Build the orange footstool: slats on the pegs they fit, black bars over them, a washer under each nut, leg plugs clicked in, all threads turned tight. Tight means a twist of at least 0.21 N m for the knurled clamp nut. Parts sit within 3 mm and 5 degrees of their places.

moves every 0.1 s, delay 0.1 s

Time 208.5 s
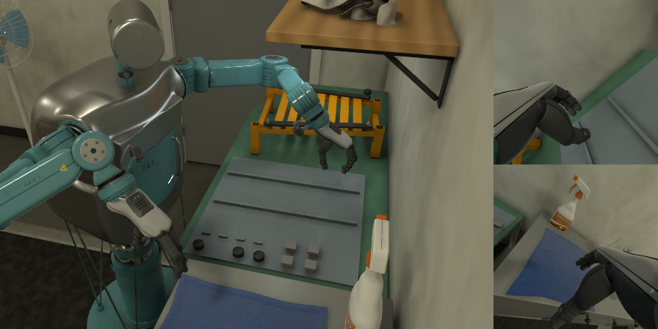C534 R457645396500600500580500439096t515488623i521606624m504606625e374619380 L558674501500600500402500521038t515480624i523427625m506427625e521634576

L463511461500499500500
L460511463e503505463
L460511464500499500500e501505462
L460511464e498507459
L459511464500499500500e495509458
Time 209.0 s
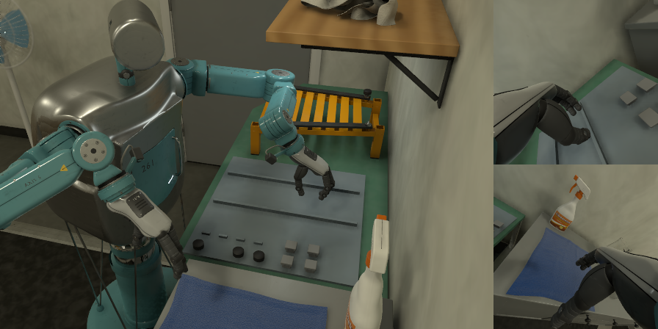C534 R457645396500600500580500439096t515488623i521606624m504606625e374619380 L537680480500600500402500519038t515480624i523427625m506427625e522638555

L459511465e492508456
L459511465500499500500e489509456
L460511465e487502456
L462511467500499501500e486496458
L467513471e485500465
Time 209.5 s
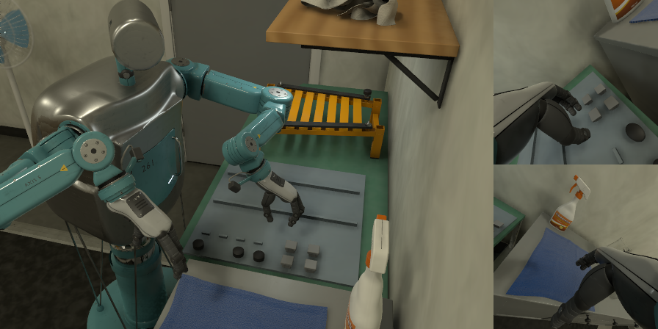C534 R457645396500600500580500439096t515488623i521606624m504606625e374619380 L518686463501600501402500517038t515480624i523427625m506427625e518640536

L474517477
L484521486499500500500
L492522494
L497517498
L500511499
